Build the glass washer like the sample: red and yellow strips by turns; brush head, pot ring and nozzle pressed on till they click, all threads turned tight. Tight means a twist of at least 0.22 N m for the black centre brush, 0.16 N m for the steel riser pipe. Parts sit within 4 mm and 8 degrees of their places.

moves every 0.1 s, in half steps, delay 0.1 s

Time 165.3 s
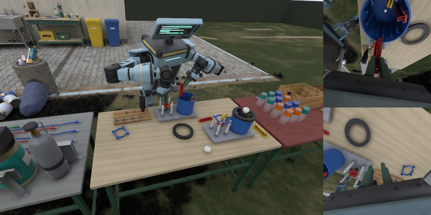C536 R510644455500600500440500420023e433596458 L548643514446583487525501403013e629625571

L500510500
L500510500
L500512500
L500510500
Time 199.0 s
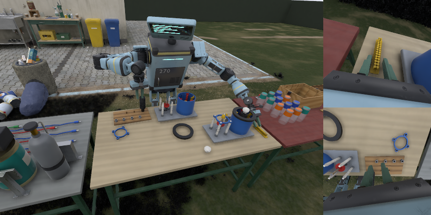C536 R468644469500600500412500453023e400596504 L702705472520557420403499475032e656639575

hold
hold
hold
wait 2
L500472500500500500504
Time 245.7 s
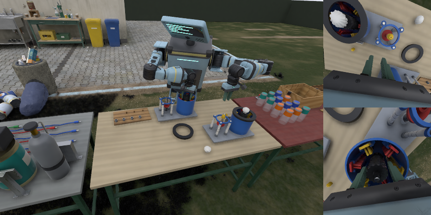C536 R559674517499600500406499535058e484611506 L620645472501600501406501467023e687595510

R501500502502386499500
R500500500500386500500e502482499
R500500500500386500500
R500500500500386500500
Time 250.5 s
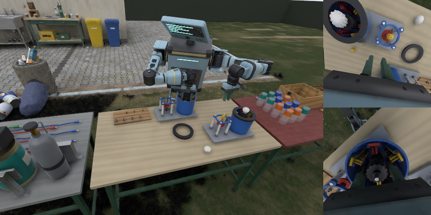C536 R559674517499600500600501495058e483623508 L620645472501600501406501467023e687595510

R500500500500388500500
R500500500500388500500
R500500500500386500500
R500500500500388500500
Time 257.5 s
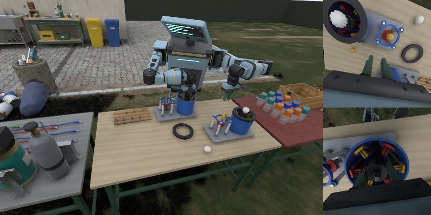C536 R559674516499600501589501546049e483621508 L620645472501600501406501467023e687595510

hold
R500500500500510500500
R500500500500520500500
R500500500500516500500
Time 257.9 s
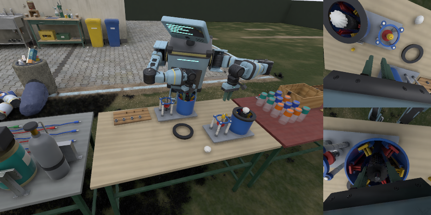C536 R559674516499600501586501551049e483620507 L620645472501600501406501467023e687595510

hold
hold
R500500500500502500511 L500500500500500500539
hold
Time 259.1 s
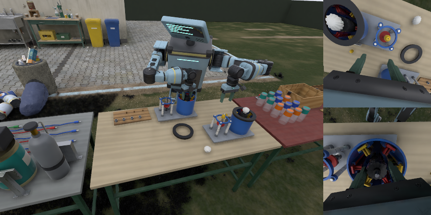C536 R559670517499600501589501545060e483619507 L618646468500600499404500471062e686595508

R468404494 L446542402483528503500
R437418489 L441544395483530503500e439514446
R411442484e410446524 L441544395482532501500e438512451
R394466480e391446540 L441544395481530500500e435516455
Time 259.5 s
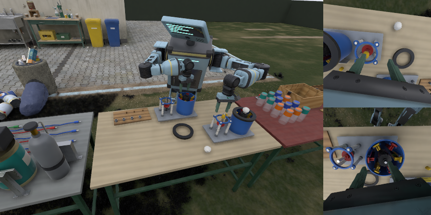C536 R549652515499600501589500545060e476609508 L606656447497599488400496492062e674598498

R387478479498500501500 L443544394479530501500e431522455
R385488480 L445550398481530500500e430528461
R384492479 L447560401483528499500e425534466
R386494478 L453574414483524499500
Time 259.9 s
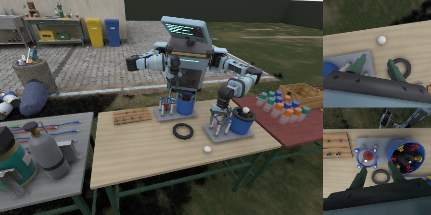C536 R524647511499600500589501545060e452602519 L594666425493597477401496515062e659603488

R386494478 L461590428485520498500
R387494479 L475594450489514497500
R384494479 L484588470493508500500
R385494480 L492570484496504500500
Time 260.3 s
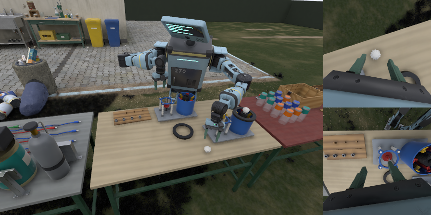C536 R499646507500600500589500545060e433603538 L586686412491595470404500529062e644613483

R390494480 L497548495
R400494481 L501526497
R416496485
R437496489e483494538
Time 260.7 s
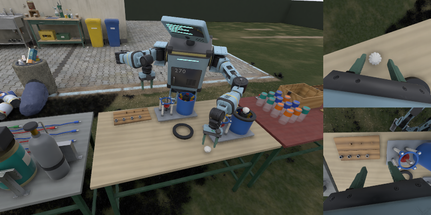C536 R476644503500600500589500545060e423604555 L585695411490594469405500530062e640619483

R457496491e492492521
R478498495
R495500499
hold
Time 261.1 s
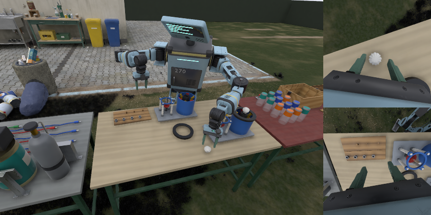C536 R468644502499600500589500545060e421603561 L585694411490594469405500530062e640619483

hold
L504528502
L508554505498500501500
L505560504
L503546501
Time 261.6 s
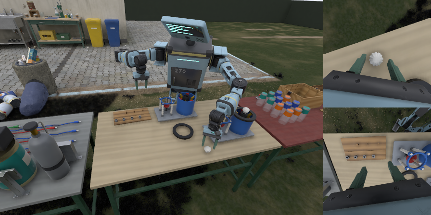C536 R468644502499600500589501545060e421603561 L586700411490594468405500530062e639622484

L500524500
L500508500
hold
hold
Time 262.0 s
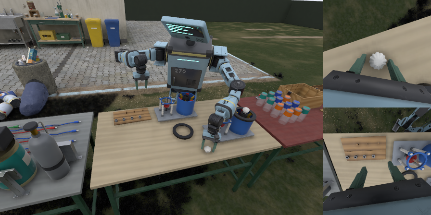C536 R468644502499600500589501545060e421603561 L586707411490594468405500530062e638626484

L500500500500500500460
L500500500500500500460
L500500500500500500460
L500500500500500500460
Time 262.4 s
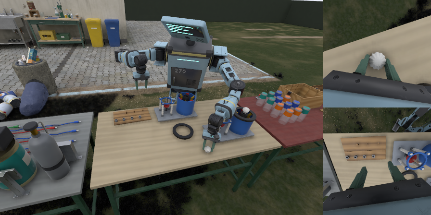C536 R468644502499600500589501545060e421603561 L586707411490594468405500530043e638626484

L500500500500500500490
L500500500500500500490
L500500500500500500490
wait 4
L499472503
L498440508501506497500
L493416527503520493500e532444495
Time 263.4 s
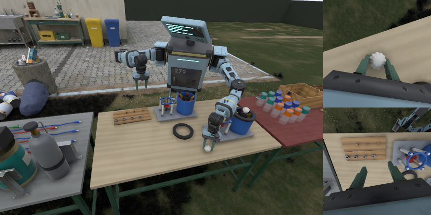C536 R468644502499600500589500545060e421603561 L586702412490594468405500530042e639625484

L486414555507536489500
L480422580510554485500
L476440599512568481500
L473454610514576480500
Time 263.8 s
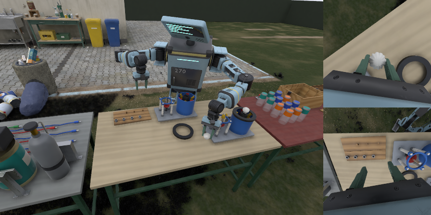C536 R468644502499600500589500545060e421603561 L583685425489596476420506559042e647613484

L470460614514580485500
L471462615514580489500
L471462615515582491500e505472501
L471462615515584493500e500474500
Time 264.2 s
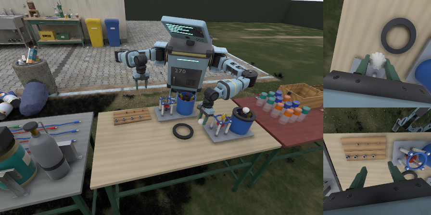C536 R468644502499600500589500545060e421603561 L577676450490599491468505595042e652606485

L469462615514582496500e497480499
L469462615514582501500e493486497
L470462616514584503500e488488496
L471462615514582508500
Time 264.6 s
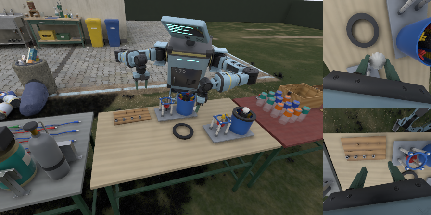C536 R468644502499600500589500545060e421603561 L571667475491599507529496596042e651602485

L470458614516582511500
L470462614515582514500
L469466612514578515500
L472474601512570516500e466504490
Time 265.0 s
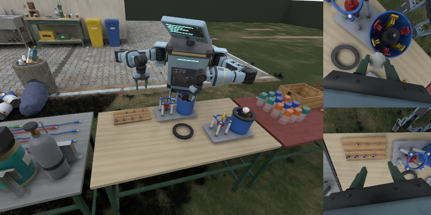C536 R468644502499600500589501545060e421603561 L565658499491597523580493560042e648601484

L476484584512560516500e472508491
L485500560510542513500
L491514536507524508500
L495512515503510505500
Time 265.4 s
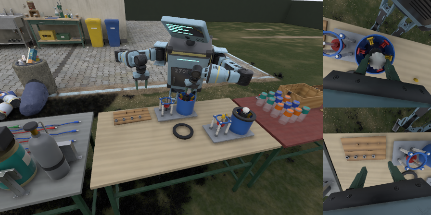C536 R468644502499600500589501545060e421603561 L561656516493594533597499525042e641603482

hold
L500500500500500500500
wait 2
L497502499
L494504501
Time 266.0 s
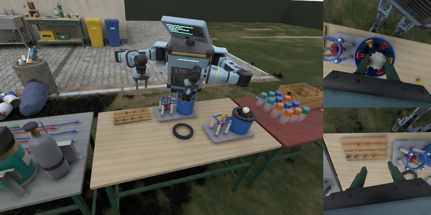C536 R468644502499600500589501545060e421603561 L560657517492594535598500522042e640605482

L494506501
L496508500
L499510498
L500510500
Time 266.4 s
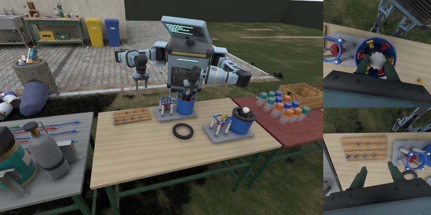C536 R468644502499600500589501545060e421603561 L559659517493594535598500522042e639605482

L500512500
L497512499
L497512499
hold
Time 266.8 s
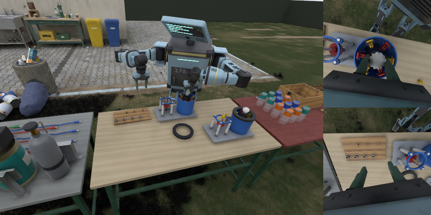C536 R468644502499600500589501545060e421603561 L560660517493594535598499522042e639606482

hold
L497516499
L498524501
L500530500
L500534500500500500500
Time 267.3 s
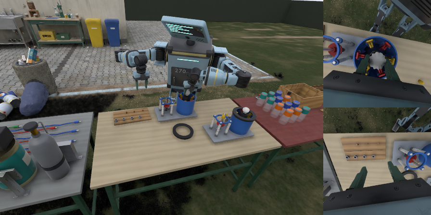C536 R468644502499600500589501545060e421603561 L560661517493593535598499522042e639607482

L500530500
hold
hold
L500522500
L500514500
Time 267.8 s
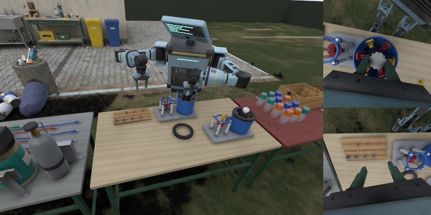C536 R468644502499600500589501545060e421603561 L560662517493593536598500522042e639608482

L500506500
L500500500
L500498500
hold
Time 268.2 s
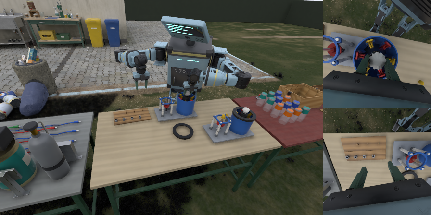C536 R468644502499600500589501545060e421603561 L560662517493593535598499522042e639608482

hold
hold
L500498500500500500536
hold
hold
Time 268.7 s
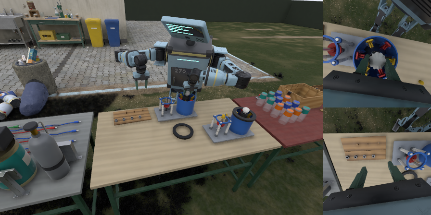C536 R468644502499600500589501545060e421603561 L559662517493593535598499522051e639608482

hold
hold
hold
L502496499
L500472496499496498500
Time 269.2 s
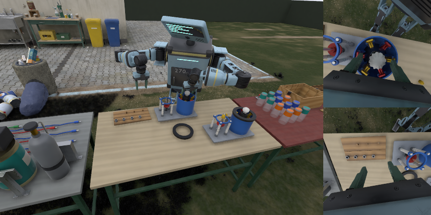C536 R468644502499600500589501545060e421603561 L560661517493593535598499522078e639607482

L497450483498492497500
L493460453495478491500e496460500
L490486422491464485500e490466499
L487522401488454484500e485486498
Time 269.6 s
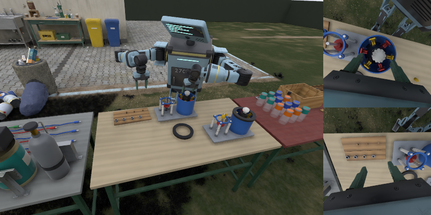C536 R468644502499600500589501545060e421603561 L559654512493594532595497530078e639602482

L484554393485450483500e481506495
L484568393486450485500e474514495
L484574393485450486500
L484574395484450489500
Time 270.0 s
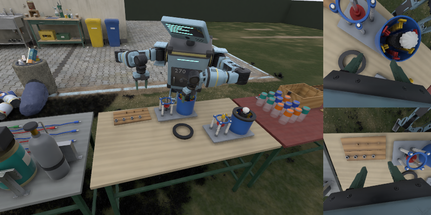C536 R468644502499600500589501545060e421603560 L555663490496598521577490563078e635601481

L485576397485450490500
L485582402483452491500
L487588409484456493500
L489588432488468496500
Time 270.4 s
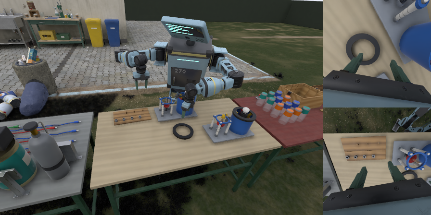C536 R468644502499600500589501545060e421603560 L552680467499600508548493588078e626608480

L493586453490478499500
L496570474493488500500
L498550489
L499528498498498501500
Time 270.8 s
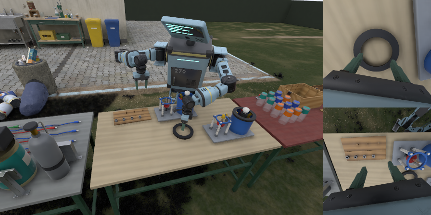C536 R468644502499600500589501545060e421603560 L551697456501600502531498595078e619617481

hold
hold
hold
hold
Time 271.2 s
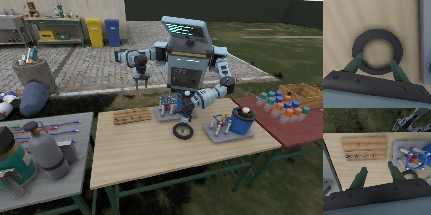C536 R468644502499600500589501545060e421603561 L551701456500600501530499595078e618619482

L500520500
L501540502498500501500
L501542502
L500532500
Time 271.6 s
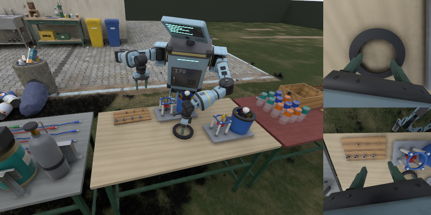C536 R468644502499600500589501545060e421603561 L551706456500600500530500595078e618622482

L500518500
hold
hold
L500502500500500500517
hold
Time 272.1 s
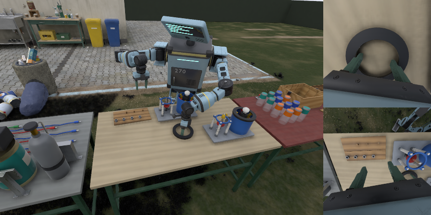C536 R468644502499600500589501545060e421603561 L551709456500600500530500595078e617624483

L498500501
hold
hold
hold
L500470500
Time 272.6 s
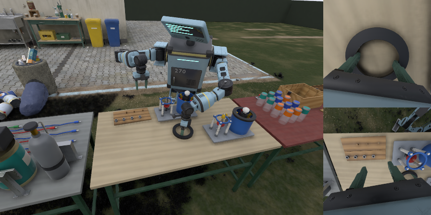C536 R468644502499600500589501545060e421603561 L551710456500600500530500595093e617624483

L500434500
L502404499e519438489
L502388503
L501378506
